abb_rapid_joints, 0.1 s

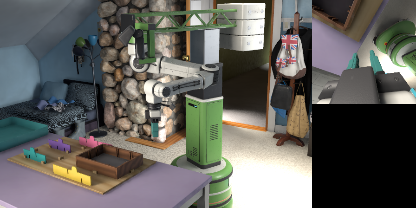R joints -136 82 100 130 -78 -87 30, 422 284 886, 0 0 -100, -41 -91 0, 34. Torso joints 390. Base. Camera 1306 1829 1526, -48 -83 -27, -86 51 -3
MoveAbsJ [-135.8,82.2,100.2,129.5,-77.6,-87.2,29.5], vmax, fine, tool0;
g_MoveTo 33.7;
Set_torso [390.2];
Set_base [0.0,0.0,0.0];

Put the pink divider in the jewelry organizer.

MoveAbsJ [-129.4,80.1,102.0,134.2,-74.7,-88.4,24.5], vmax, fine, tool0;
